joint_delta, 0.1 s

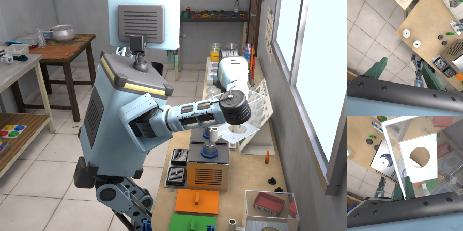R joints 134 39 -84 108 114 -103 53, 422 -167 399, -4 -1 -100, 33 -94 -1, 4. L joints 134 74 -82 113 108 -113 43, 387 393 401, 0 0 -100, 0 -100 0, 92. Torso joints 438. Base. Camera -242 -1356 1109, 29 82 -50, 94 -35 -3

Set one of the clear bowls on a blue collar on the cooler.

R528494478528535526682496 B500500500
